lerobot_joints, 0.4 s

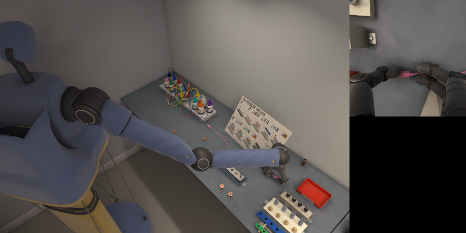R joints 1 52 51 37 -65 -64 -52, 313 -1116 7, -5 -8 -100, 60 79 -9, 34, tips 0 -29 159, 15 27 160, -15 28 160. Torso joints 928. Base. Camera -585 -845 1402, 67 24 -70, 23 -97 -10
{"j1.pos": 1.3, "j2.pos": 51.8, "j3.pos": 51.0, "j4.pos": 36.6, "j5.pos": -65.3, "j6.pos": -63.8, "j7.pos": -52.0, "grip.pos": 22, "thumb_x.pos": 0.0, "thumb_y.pos": -28.9, "thumb_z.pos": 158.7, "index_x.pos": 15.2, "index_y.pos": 27.0, "index_z.pos": 160.3, "middle_x.pos": -15.2, "middle_y.pos": 28.3, "middle_z.pos": 159.9, "t1.pos": 928.4, "forward.pos": 0.0, "left.pos": 0.0, "turn_left.pos": 0.0}

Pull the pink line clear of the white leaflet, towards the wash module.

{"j1.pos": 3.8, "j2.pos": 54.3, "j3.pos": 51.1, "j4.pos": 29.5, "j5.pos": -63.4, "j6.pos": -61.9, "j7.pos": -55.3, "grip.pos": 22, "thumb_x.pos": 0.0, "thumb_y.pos": -29.3, "thumb_z.pos": 159.2, "index_x.pos": 15.2, "index_y.pos": 27.2, "index_z.pos": 160.2, "middle_x.pos": -15.2, "middle_y.pos": 27.5, "middle_z.pos": 159.9, "t1.pos": 928.4, "forward.pos": 0.0, "left.pos": 0.0, "turn_left.pos": 0.0}
